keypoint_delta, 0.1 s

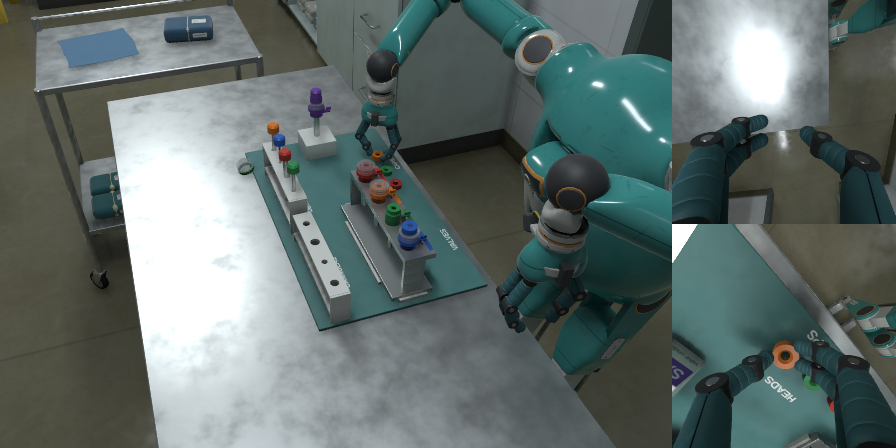R 104 911 1328, -1 100 0, 93 1 -36, 21, tips 0 -19 145, 12 18 146, -12 18 146. L 284 694 602, -1 100 -1, 99 1 14, 34, tips 0 26 145, 12 -25 147, -12 -25 146. Base. Camera 945, 0 65 76, 100 0 0

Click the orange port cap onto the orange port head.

R499465476515500496486500503t500510497i500492498m500491497 L500500500496500499505500500i500500500m500500500 B500500500
